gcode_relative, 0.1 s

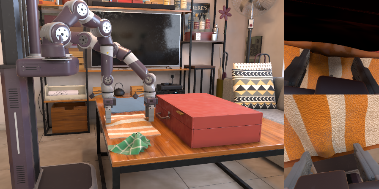R 302 -27 41, 0 0 -100, -7 -100 0, 80. L 539 -43 39, 0 0 -100, -6 -100 0, 80. Base. Camera 169 -1345 423, 24 95 -18, 97 -24 0

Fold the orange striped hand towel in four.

T1 G91 G1 X0.3 Y0.0 Z-2.4
T2 G91 G1 X-3.2 Y0.3 Z-2.1
